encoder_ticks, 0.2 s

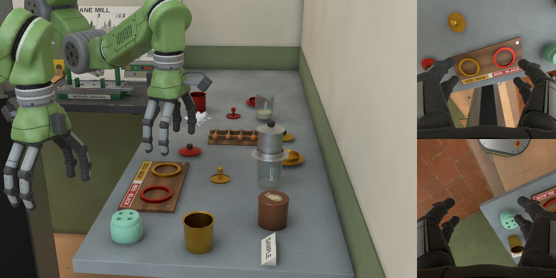R joints -18 -39 84 74 110 158 28, 398 -94 115, 5 1 -100, -19 98 0, 106, tips 18 -61 147, 18 60 147, -18 60 147, -18 -60 147. L joints -2 -42 91 69 105 165 -145, 403 186 123, -1 0 -100, 32 -95 0, 105, tips 18 61 147, 18 -60 147, -18 -60 147, -18 60 147. Torso joints 736. Base. Camera 1109 -471 504, -63 68 -37, 74 67 -1
1838,1605,3005,2888,3305,3848,2370,106,18,-61,147,18,60,147,-18,60,147,-18,-60,147,2026,1574,3078,2832,3243,3925,403,105,18,61,147,18,-60,147,-18,-60,147,-18,60,147,736,0,0,2048

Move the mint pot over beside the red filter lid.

1792,1740,2897,2851,3429,3713,2398,91,18,-56,147,18,49,147,-18,49,147,-18,-49,147,2042,1783,2999,2683,3330,3826,710,91,18,56,147,18,-49,147,-18,-49,147,-18,49,147,737,0,0,2048
